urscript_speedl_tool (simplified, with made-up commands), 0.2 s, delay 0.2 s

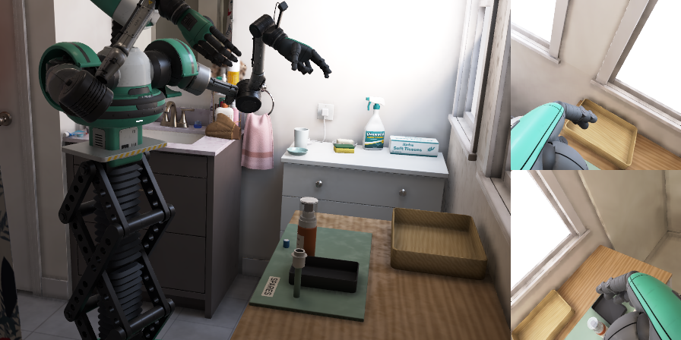R -62 105 1526, 73 55 41, 32 26 -91, 96, tips 15 -12 123, 21 106 124, 4 106 125, -13 107 122, -28 104 102. L 174 182 1776, 27 59 -76, -89 -14 -43, 96, tips 15 12 123, 24 -105 124, 6 -106 125, -10 -40 66, -21 -39 59. Base. Camera 1529, 1 27 96, 100 -4 0

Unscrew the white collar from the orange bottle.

right: speedl(in_tool([0.000, 0.000, 0.000, 0.00, 0.00, 0.00]), a=5)
right: rq_move(0)
right: set_thumb([0.000, 0.000, 0.000])
right: set_index([0.000, 0.000, 0.000])
right: set_middle([0.000, 0.000, 0.000])
right: set_ring([0.000, 0.000, 0.000])
right: set_little([0.000, 0.000, 0.000])
left: speedl(in_tool([0.000, 0.000, 0.000, 0.00, 0.00, 0.00]), a=5)
left: rq_move(0)
left: set_thumb([0.000, 0.000, 0.000])
left: set_index([0.000, 0.000, 0.000])
left: set_middle([0.000, 0.000, 0.000])
left: set_ring([0.000, 0.000, 0.000])
left: set_little([0.000, 0.000, 0.000])
set_base([0.177, -0.070, 0.29])
